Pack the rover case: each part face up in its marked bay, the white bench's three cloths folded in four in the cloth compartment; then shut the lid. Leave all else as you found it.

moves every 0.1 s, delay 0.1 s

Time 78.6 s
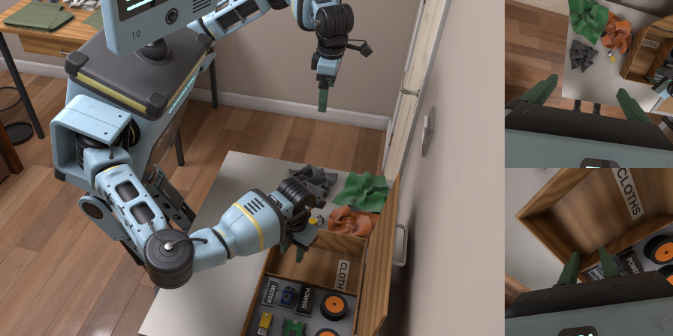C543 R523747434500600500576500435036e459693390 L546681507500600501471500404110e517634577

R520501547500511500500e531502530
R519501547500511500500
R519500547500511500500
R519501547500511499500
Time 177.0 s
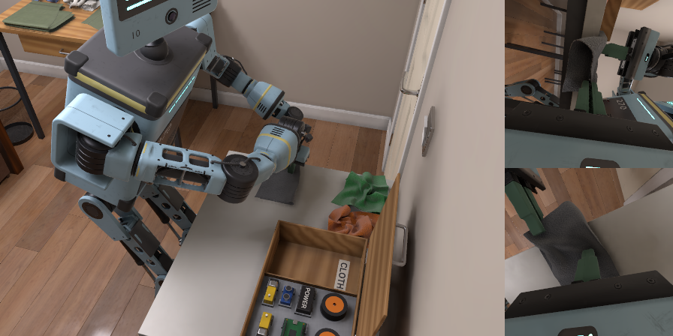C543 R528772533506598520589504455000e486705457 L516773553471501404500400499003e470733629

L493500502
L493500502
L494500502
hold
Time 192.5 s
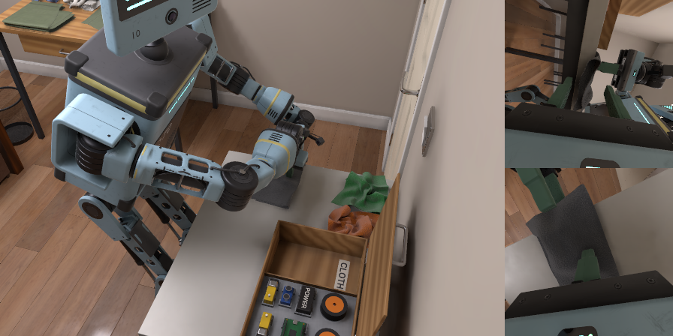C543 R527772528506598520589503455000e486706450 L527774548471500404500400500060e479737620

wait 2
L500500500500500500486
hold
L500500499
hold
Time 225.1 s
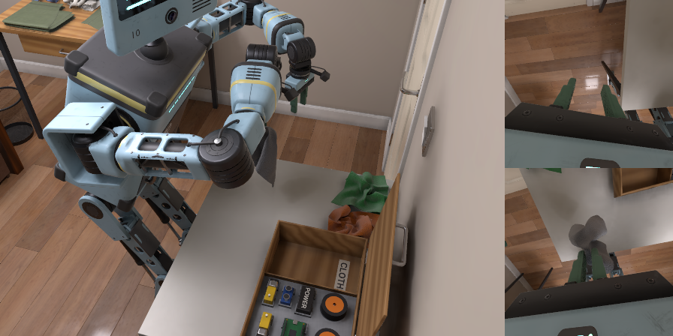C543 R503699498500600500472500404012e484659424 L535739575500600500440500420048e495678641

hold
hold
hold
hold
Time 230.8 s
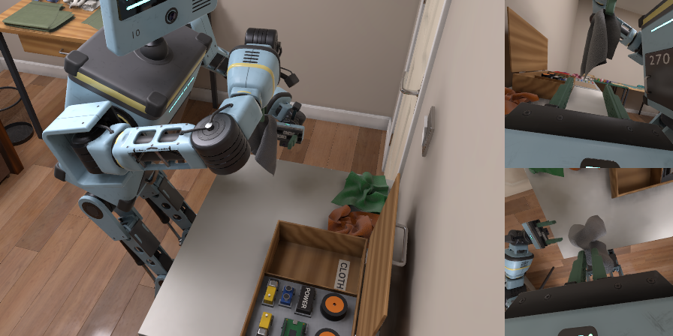C543 R503688498500600500471500404012e482649425 L516736523473466410404500529056e479732625

R500490500 L501496493492500502500e494517485
R500495500 L501498496496500502500e495512489
R500497500 L500498498498500501500e495507493
Le496505495
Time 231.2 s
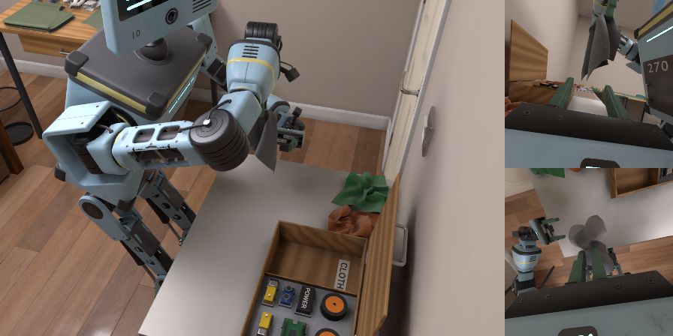C543 R503685498500600500471500404012e481648426 L516734520474458413404500528056e476738620

L500500500
hold
hold
L499499497500500500484
L497498493e496506493
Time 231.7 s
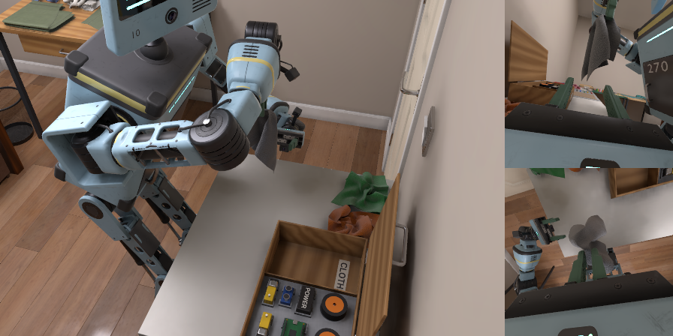C543 R503685498500600500471500404012e481648426 L516734520474458413404500528052e476739619

L495497487e493511488
L494495483499500500500e493513486
L494494482e494513484
L494494482500501500496e493512484
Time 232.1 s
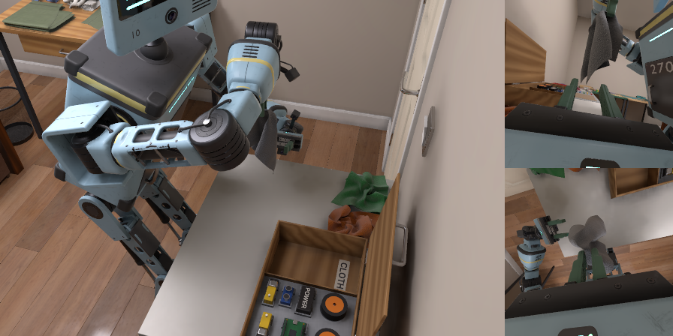C543 R503685498500600500471500404012e481648426 L513732513474457413404500529040e473744613

L494494484e493511484
L495494486e493510485
L496494487e495508488
L497494488e496506489
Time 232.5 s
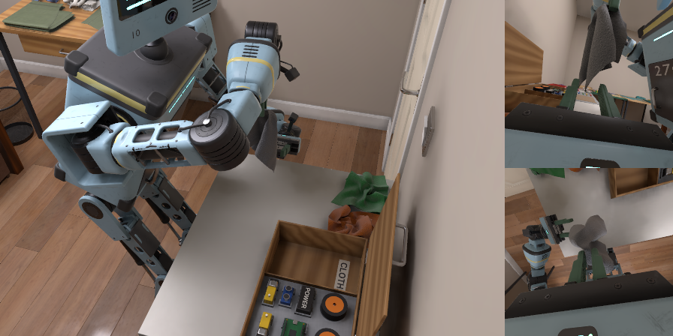C543 R503685498500600500471500404012e481648426 L511729507473458413404500530036e470748607

L498496492e496505491
L499497495e496504494
hold
L500499499
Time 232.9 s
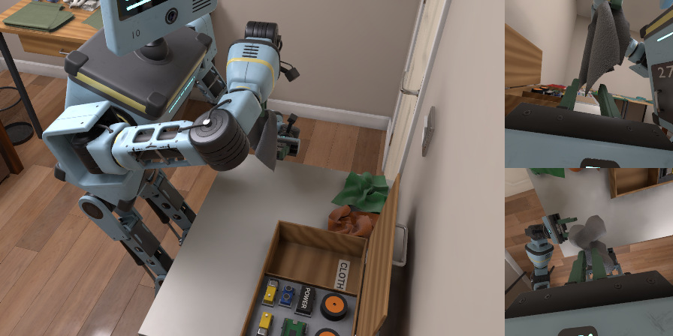C543 R503685498500600500471500404012e481648426 L511728504473458413404500529036e469750604

hold
hold
L499500500500500500464
hold
hold
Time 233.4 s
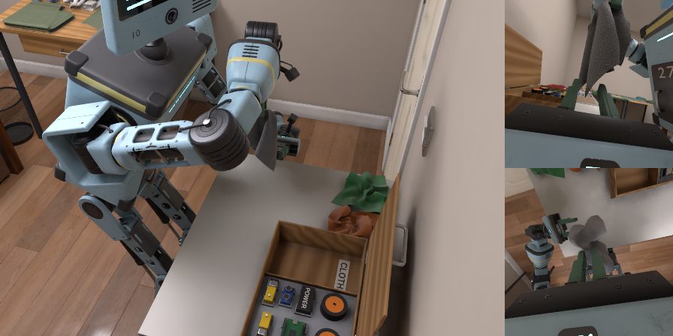C543 R503685498500600500471500404012e481648426 L510728504473458413404500529019e469750604

hold
hold
hold
hold
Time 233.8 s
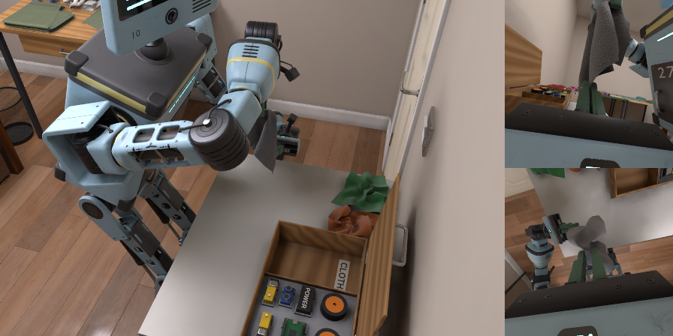C543 R503685498500600500471500404012e481648426 L510728504473458413404500529002e469750604

hold
hold
hold
hold
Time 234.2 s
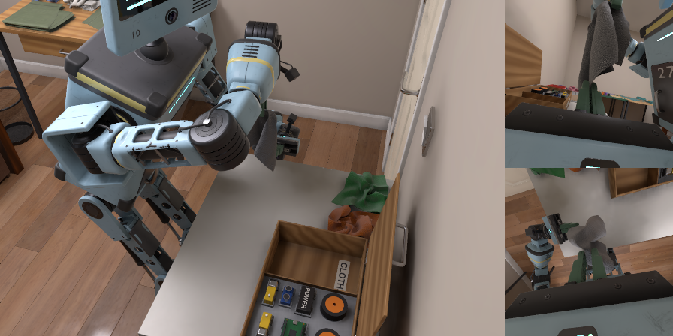C543 R503685498500600500471500404012e481648426 L510728504473458413404500529002e469750604

hold
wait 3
R500501499 L501499501502500499500
R499502498500498499500 L501497503505499498500
R499502497500496499500 L501494507509499497500
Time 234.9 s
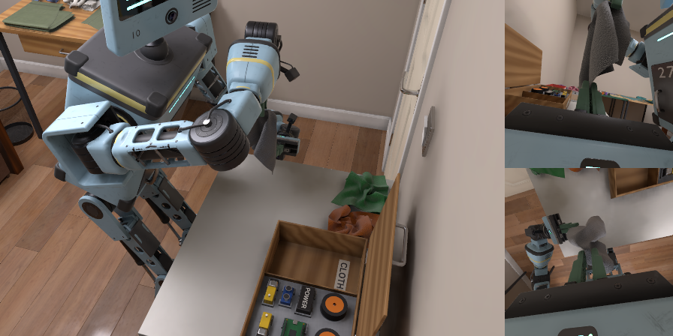C543 R503685497500600500471500404012e481648425 L511728504473460412404500529002e470749606

R498503496500496500500 L501492510513500497500
R498504495500495500500 L501491511515500496500
R499504495500494500500 L502490512516500495500
R498504495500494500500 L502490512517500495500e520468531
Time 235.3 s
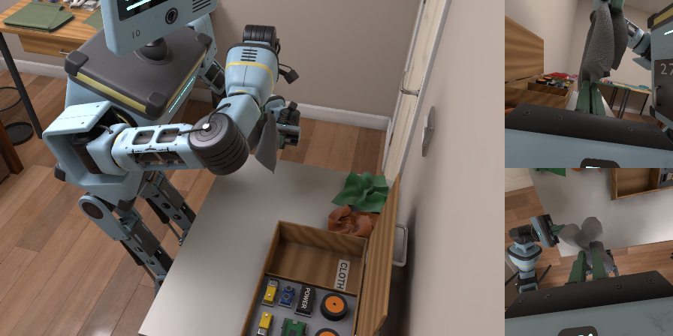C543 R502687496501600500479500402012e481650423 L511724509472480406404500529002e476740618

R498505495500495500500 L502490512517500495500e520465530
R498505495500495500500 L502490512516499495500e518465526
R498505495500494500500 L502489511516500495500
R498504496500495500500 L501489510517500495500
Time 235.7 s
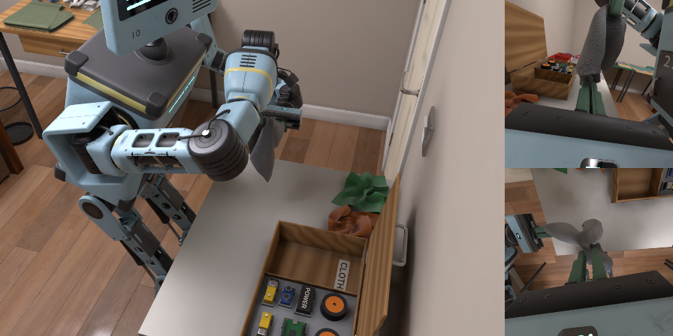C543 R501689493500600500487500401012e481652420 L512720514472507404404500528002e484724630

R499504496500496500500 L500488509517500495500
R499505497500496500500 L500487509516500496500
R498506497500495500500 L501487509516500496500
R498506497500496500500 L501487509517500495500
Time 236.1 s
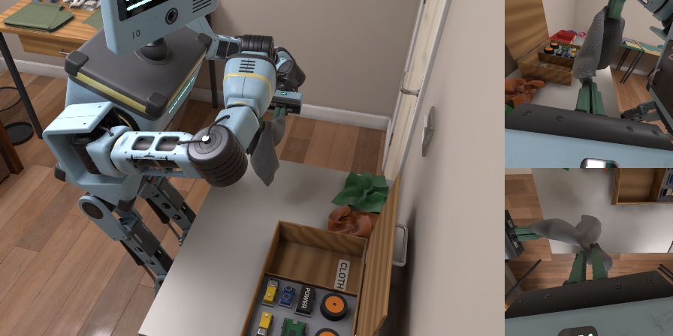C543 R500691492500600500494500400012e480654419 L512714518473532409404500528002e492710634

R499505497500496500500 L501487510517501495500
R499505497500496500500 L501487510516500495500
R499505497500496500500 L501487510516500495500
R499505497500496500500 L501487510517500496500
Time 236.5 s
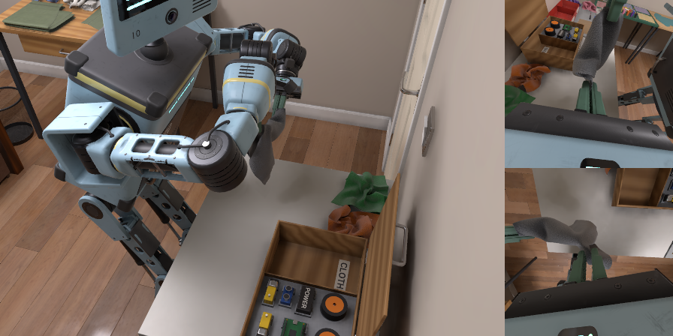C543 R500693491500600500500500400012e480655417 L513708522477556421404501528002e498701633

R499504498500496500500 L501487509517500496500
R499503498 L501487508517500495500
R500501499500499500500 L501487507517500495500
L501488507516500496500
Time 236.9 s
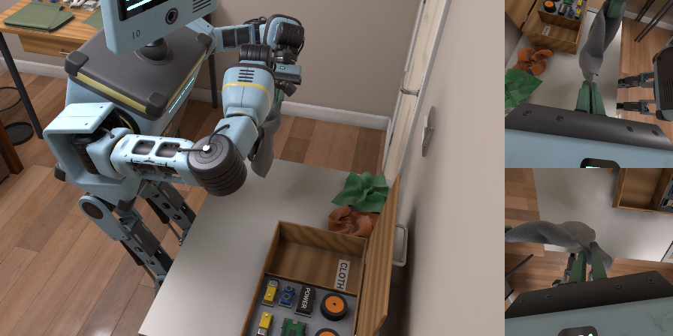C543 R499695490500600500505500400012e480657416 L514703526482576438404500528002e507694626

R500500500 L501488507516500495500
L501487507517500495500
L501487507517500495500e518476478
L501486507517500495500e516474479
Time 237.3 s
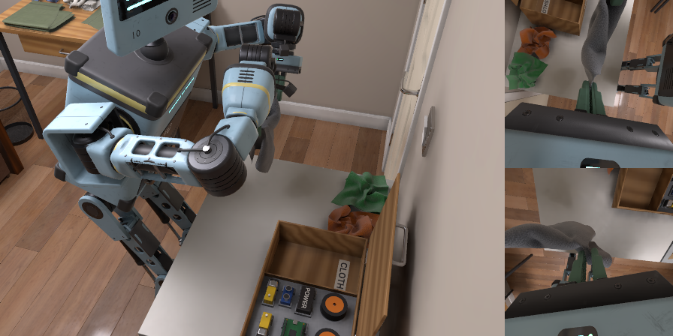C543 R499695490500600500505500400012e480656416 L514697530488590459404500528002e516685617

L500486508517500495500e513471481
L500487507516500496500e510469484
L501488506514500496500e506468487
L501492505510500497500e503477491
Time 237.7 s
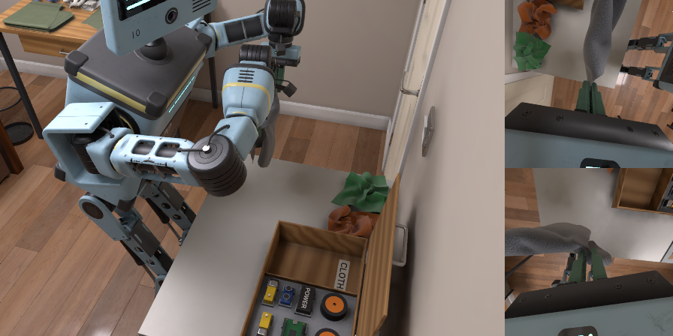C543 R499695490500600500505500400012e480657416 L515691533495598483404500528002e520672609

L500494503506500498500e501484495
L500498502503500499500e500491497
Le498492501
L500500500
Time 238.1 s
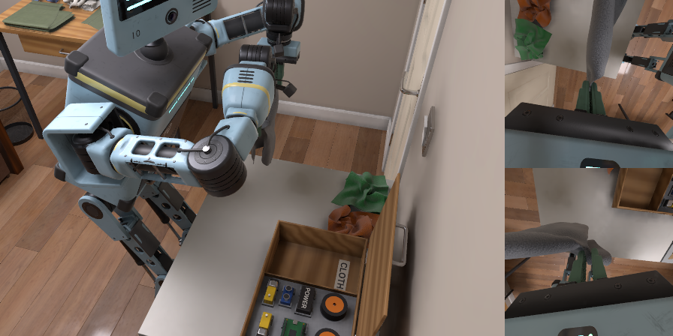C543 R499695490500600500505500400012e480656416 L515689534498600491404501528002e520667609

hold
hold
hold
hold
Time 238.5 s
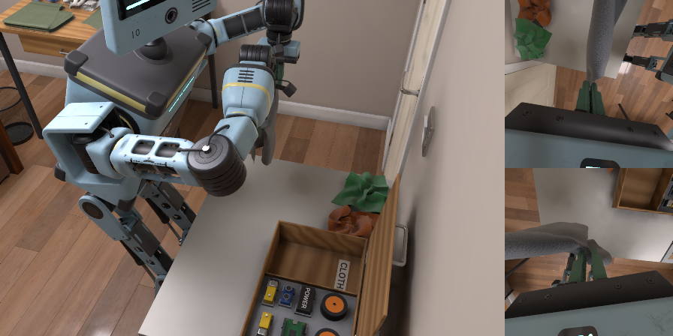C543 R499695490500600500505500400012e480656416 L515689534498600491404500528002e520666609

hold
R500500500500499500528
R500500499
R499501498500498500500
R499501498501496499524
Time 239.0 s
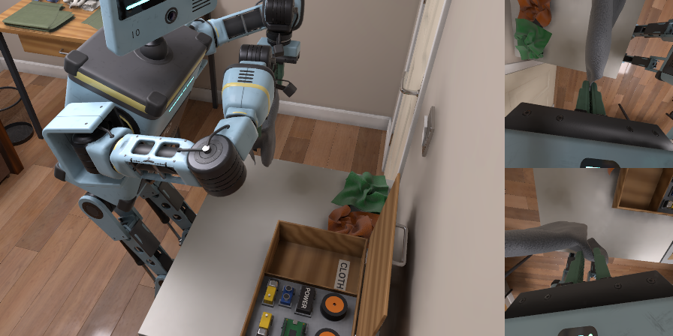C543 R499695489500600500506500400033e480657416 L515689534498600491404501528002e520666609

R499503497504494498500
R499506496507492497500
R499508494509490496500
R499509494511489494500
